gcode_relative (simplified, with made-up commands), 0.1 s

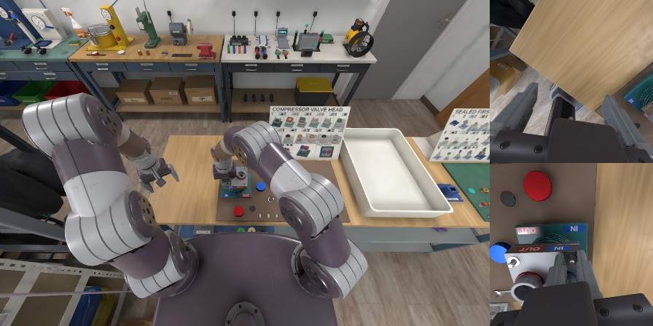R 418 87 128, -1 0 -100, -14 99 0, 18. L 364 332 216, 1 0 -100, 49 -87 0, 94. Base. Head 0 55. Camera 15 2 861, 57 0 -82, 0 -100 0

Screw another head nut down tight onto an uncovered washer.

T1 G91 G1 X0.0 Y0.0 Z0.0 A0.0 B0.0 C0.0 S9.0
